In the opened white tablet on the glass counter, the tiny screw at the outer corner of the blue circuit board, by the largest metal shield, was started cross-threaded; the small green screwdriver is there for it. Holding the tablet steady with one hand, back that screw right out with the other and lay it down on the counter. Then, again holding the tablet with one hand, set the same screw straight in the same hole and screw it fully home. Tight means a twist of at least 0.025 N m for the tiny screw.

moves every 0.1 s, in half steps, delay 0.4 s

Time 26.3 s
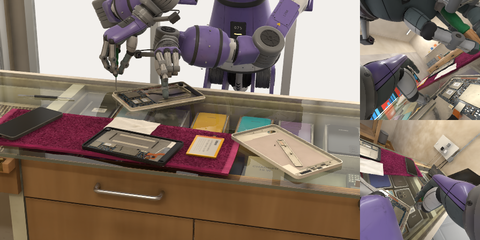C523 R462618604485599500413486452002t515538624i524553626m506556625r490542559e451596676 L492623586511566426501575566047t515496623i515410624m506456574r490460566e563616653

hold
hold
Lt499503500
hold
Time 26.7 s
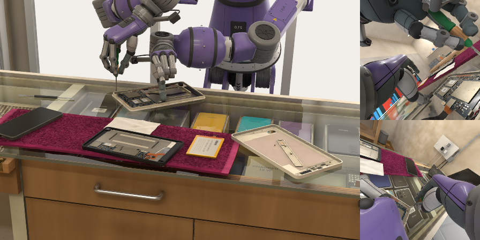C523 R462619604485599500413486452002t515538624i524553626m506556625r490542559e451596676 L491625586514564424502576565046t515495623i515410624m506456574r490460566e560612653

Rt499505498m500499500r500500501 Lt498503500
R502502502500494500500
R506502504500486500500 Lt498504500e500494496
R506502504500482500500
R504502504500482500500 Lt498505500
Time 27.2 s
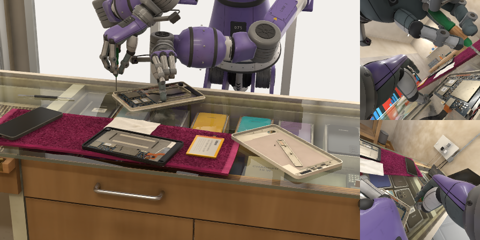C523 R462618604485599500413486452002t515538624i524553626m506556625r490542559e451596676 L491625586513564425502576565046t515494623i515410624m506456574r490460566e560612653

R504502502500488500500 Lt498505500
Lt498506500
Lt499506500
Lt500506499
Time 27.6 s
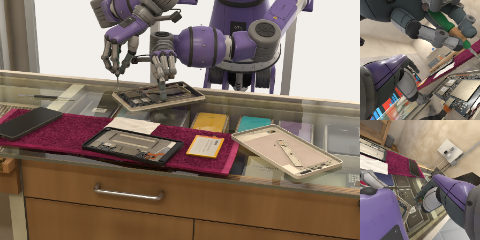C523 R463619604485599498418486444002t515538624i524553626m506556625r490542560e449596678 L491625586513564425502576565046t514494623i515410624m506456574r490460566e560611652

Lt500507499
R498502498
L500504500
R498504500 Lt500506499
Lt500505499
hold
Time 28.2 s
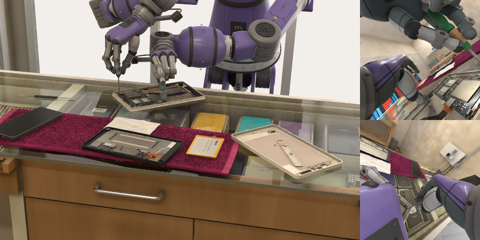C523 R463619605485599498420486441002t515538624i524553626m506556625r490542560e448597679 L491625586513564425502576565046t514495623i515410624m506456574r490460566e560611652

R500502498 Lt500504500
Lt500503500
Lt499502500
R500500500
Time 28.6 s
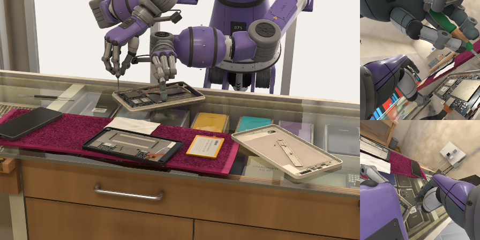C523 R463620605485599498420486441002t515538624i524553626m506556625r490542560e448597680 L491625586513564425502576565046t514494622i515410624m506456574r490460566e560611652

hold
Rt501504499m500498499
R500498500 Lt498502499
hold
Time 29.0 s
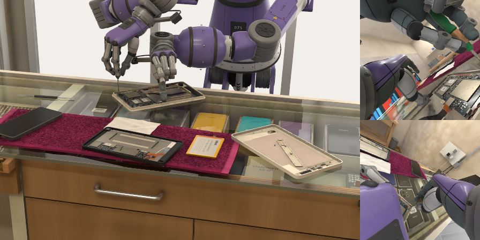C523 R463620604485599498420486441002t515538624i524553626m506556625r490542560e448597680 L491625586513564425502576565045t514494622i515410624m506456574r490460566e560611652

R500498500
Lt499500500
R498500500 Lt500499500
R498502500
Lt501500500
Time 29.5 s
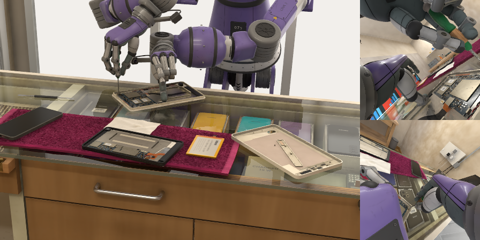C523 R463620604485599498420486441002t515537624i524553626m506556625r490542560e448597680 L491625586513564425502576565045t513494622i515410624m506456574r490460566e560611652

R500502500 Lt502502501
Lt502503502
Lt502503501
Lt502504501
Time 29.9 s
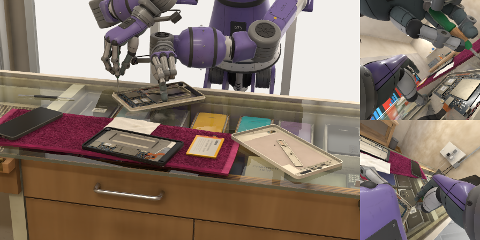C523 R463620604485599498420486441002t515537624i524553626m506556625r490542560e448597680 L491625586513564425502576565045t512493622i515410624m506456574r490460566e560611652

hold
Lt502505500
R500498500
Lt502506500
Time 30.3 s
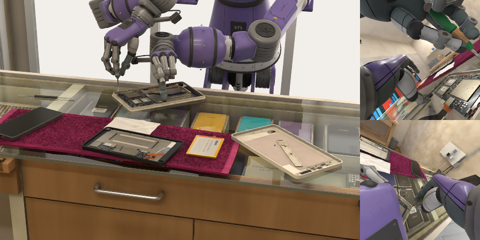C523 R463620605485599498420486441002t515537624i524553626m506556625r490542560e448597680 L491625586513564425502576565045t513493623i515410624m506456574r490460566e560611652

R500498500
Lt503507500
R500500500
R500502500
Lt503507499
R500502500 Lt502508499
R500502500 Lt501508499
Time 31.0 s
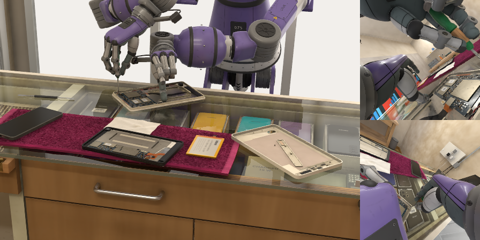C523 R463619605485599498420486441002t515537624i524553626m506556625r490542560e448597680 L491625586513564425502576565045t514494623i515410624m506456574r490460566e560611652

Lt502508499
hold
Lt503507499
Lt502506499
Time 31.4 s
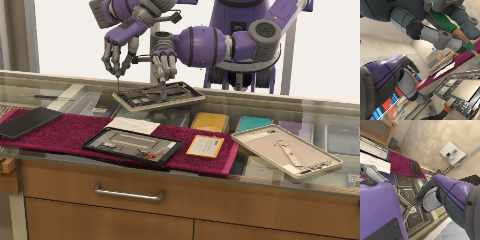C523 R463620605485599498420486441002t515538624i524553626m506556625r490542560e448597680 L492625586513564425502576565046t515494623i515410624m506456574r490460566e561611652

Lt502505499
Lt502504500
R500498498 Lt502503500
Lt501502500
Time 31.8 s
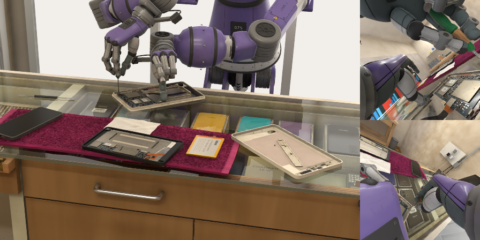C523 R463620605485599498420486441002t515538624i524553626m506556625r490542560e448597680 L492625586513564425502576565047t515495622i515410624m506456574r490460566e561611652

R498498500 Lt501502499
Lt500501499
Lt500500499
R500502500
Lt499500500
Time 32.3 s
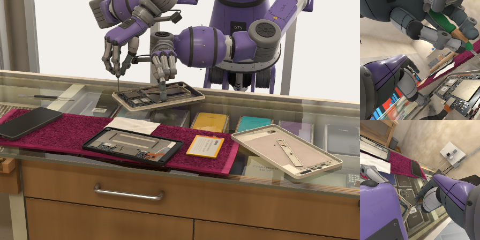C523 R463620605485599498420486441002t515537624i524553626m506556625r490542560e448597680 L491625586513564425502576565046t515495622i515410624m506456574r490460566e560611652

R500504498
Lt499500500
hold
Lt499500500
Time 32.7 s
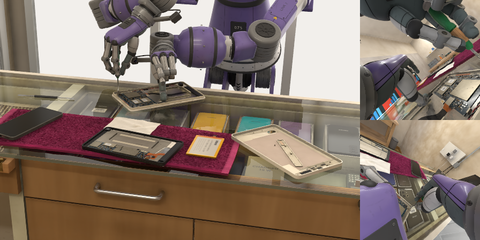C523 R463620605485599498420486441002t515537624i524553626m506556625r490542560e448597680 L491625586513564425502576565045t515493621i515410624m506456574r490460566e560611652

hold
Lt500501501
R500498500 Lt501502502
Lt502503502
hold
Lt501504500
R500502500
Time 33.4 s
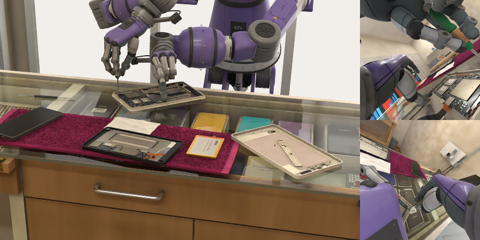C523 R463620604485599498420486441002t515537624i524553626m506556625r490542560e448597680 L491625586513564425502576565045t513493621i515410624m506456574r490460566e560611652

Lt500505500
Lt500506500
hold
Lt502507500
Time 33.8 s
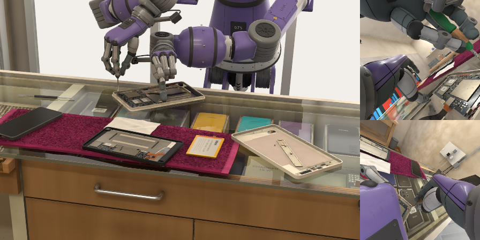C523 R463620605485599498420486441002t515537624i524553626m506556625r490542560e448597680 L491625586513564425502576565045t514493623i515410624m506456574r490460566e560611652

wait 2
R500502500 Lt502508499
R500502500502498500500
R500502500502490500500
R500502500500480500500 Lt502508499
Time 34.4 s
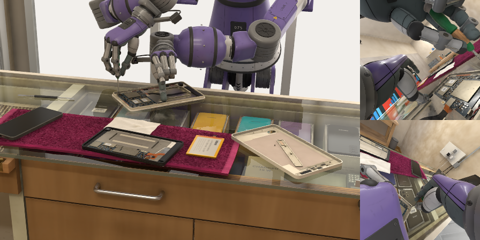C523 R463620605485599498420486441002t515537624i524553626m506556625r490542560e448597680 L491625586513564425502576565045t514494624i515410624m506456574r490460566e560611652

R498502502500472498500
R498502502500468498500
R498502500500466500500t500505498i499496498m500498499r500500499 Lt502506499
R500502500500466500500t500504499e474494530
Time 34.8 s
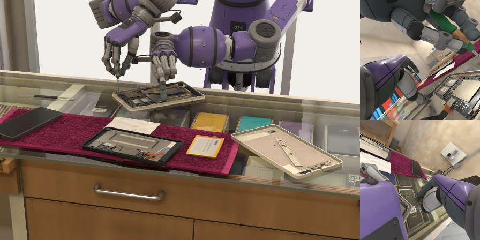C523 R463620605485599498422487439002t515538624i524553626m506556625r490542560e448597680 L492625586513564425502576565046t515494623i515410624m506456574r490460566e560611652

R500502500500470500500t500505498 Lt502504499
R498500502500476500500t500506499r500500499 Lt502503499
Rt500505499 Lt502502499
R500500500500496498500 Lt501501500
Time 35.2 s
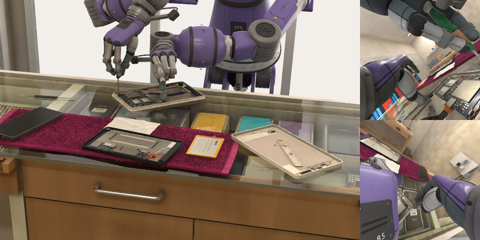C523 R463620605486599495437487423002t515538624i524553626m506556625r490542560e443597686 L491625586513564425502576565047t515495622i515410624m506456574r490460566e560611652

Rt500504499 Lt501500500
Rr500500501
Ri499497499 Lt500499499
R498502498500498500500
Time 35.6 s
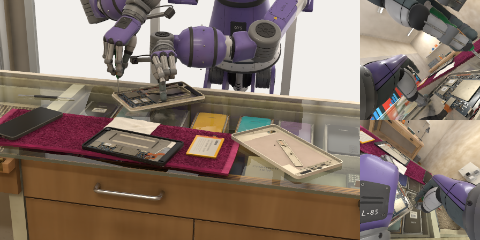C523 R463620605487599492451487414002t515538624i524553625m506556625r490542558e440596690 L491625586513564425502576565046t515495621i515410624m506456574r490460566e561611652

R498502498500490500500 Lt499500500
R498500500500480500500 Lt499500500
R498500500500472500500 Lt499500500
R498502500500466500500 Lt499500500
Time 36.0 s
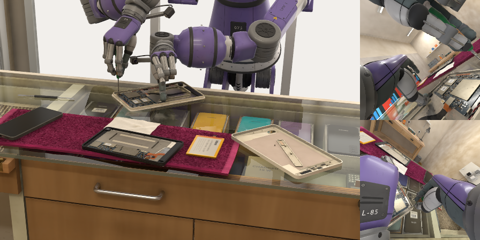C523 R463620605487599492451487414002t515538624i524553625m506556625r490542559e439596690 L491625586513564425502576565045t515493621i515410624m506456574r490460566e560611652

R498502500498464500500 Lt500502502
R500500500498468500500 Lt501502502
R500500500500472500500t500506498i499496499
R498502500500478500500t500504499 Lt501504501
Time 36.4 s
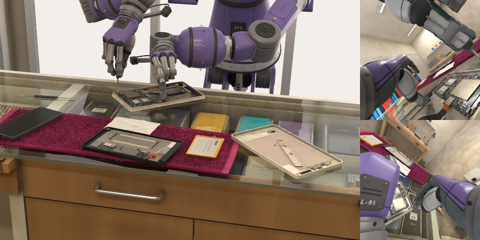C523 R463620605488599491463487408002t515538624i524553625m506556625r490542559e438596693 L491625586513564425502576565044t514493621i515410624m506456574r490460566e560611652

R498502500500488498500
Lt501505500
Ri499497499 Lt500505500
Lt500506500
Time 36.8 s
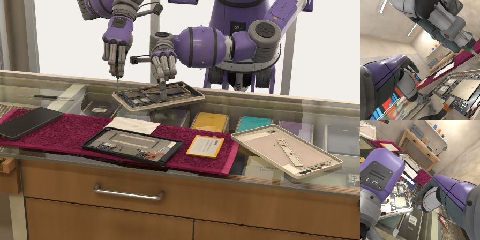C523 R463620605490599488485487402002t515538624i524553625m506556625r490542559e435596698 L491625586513564425502576565044t514493623i515410624m506456574r490460566e560611652

R500502500500496500500 Lt500506500
R500502500500488500500 Lt500507500
R498502500500480500500
R498502500500472500500t499505498 Lt500508499
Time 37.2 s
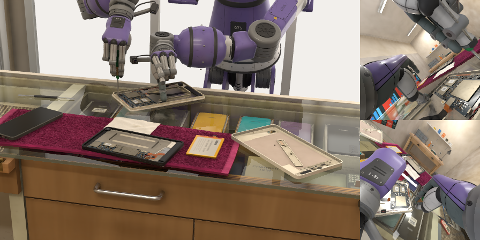C523 R462620605492599487490487401002t515537624i524553626m506556625r490542559e434596699 L491625586513564425502576565045t514493623i515410624m506456574r490460566e560611652

R498502500500468500500t499506498i499496498e492490514
R498502500500466500500t500507498i499495498m500497499r500500499
R498500500500468500500 Lt500508499
R498502500500472500500 Lt501508499
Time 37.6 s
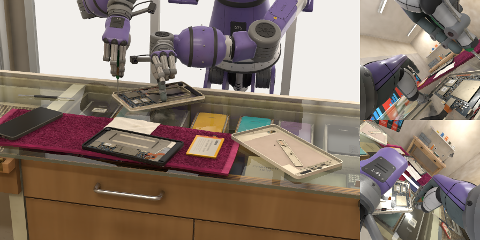C523 R462620605493599487498487401002t515538624i524553626m506556625r490542559e434595700 L491625586513564425502576565045t514493624i515410624m506456574r490460566e560611652

R498502498500478500500r500500499
R500502498500486500500t500506498 L500504500t502508499
Lt502507499
R500502500t500507498 Lt502506499
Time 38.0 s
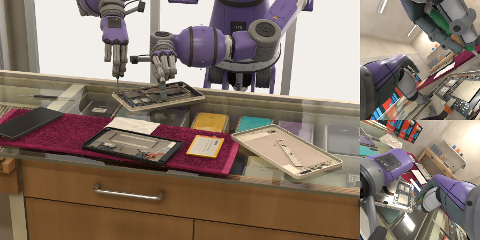C523 R462620605496599486521487403001t515538624i524553625m506556625r490542559e432594702 L491625586513564425502576565046t514494623i515410624m506456574r490460566e560611652

Rt500506498m500498499 Lt501504499
Rt500505499i499497499m500498500 Lt501503499
R500502500500496500500r500500501 Lt501502499
R500502500500492500500 Lt500501499
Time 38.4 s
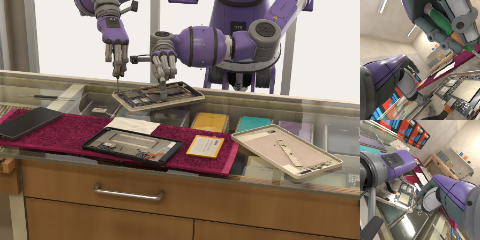C523 R462620605497599485532487406001t515538624i524553625m506555625r490542558e432594702 L492625586513564425502576565047t515495622i515410624m506456574r490460566e560611652

R498502500500484500500i499496499 Lt500500499
R498502500500480500500t500506498 Lt500499500
R498502500500476500500t500507497i499495498m500497498
R500500500500478500500t500506498m500497499 Lt499500500
